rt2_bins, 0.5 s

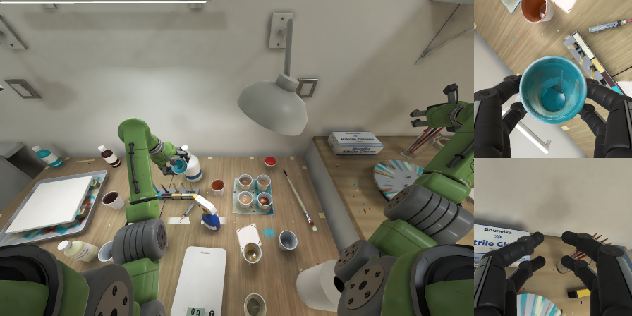R 626 -702 428, 79 -36 -50, -10 -88 47, 22, tips 18 -19 146, 18 19 146, -18 19 146, -18 -19 146. L 553 255 223, 26 -19 -95, -69 65 -32, 47, tips 19 32 146, 18 -31 146, -18 -29 146, -18 30 146. Base. Head 0 48. Camera 113 -2 760, 67 0 -74, 0 -100 0

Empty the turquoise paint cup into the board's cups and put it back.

0 128 128 128 128 128 128 212 128 128 128 128 128 128 128 128 128 128 128 128 134 146 157 95 146 152 190 128 128 128 128 128 128 128 128 128 128 128 128 128 128 128 128 128
